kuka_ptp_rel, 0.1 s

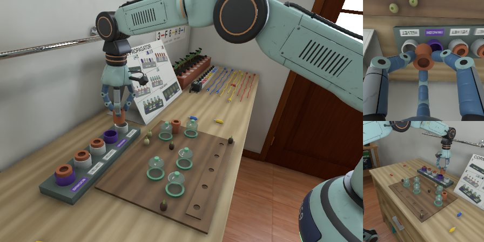R joints 8 59 43 1 72 -69, 669 -91 136, -1 -1 -100, 47 88 -1, 31, tips 0 -23 147, 21 12 147, -21 12 147. Torso joints 292. Base. Camera 279 454 481, 26 -83 -49, -93 -35 11

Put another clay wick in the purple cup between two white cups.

PTP_REL {A1 -0.61, A2 1.94, A3 -3.38, A4 0.14, A5 1.89, A6 -0.13}
GRIP(16.5)
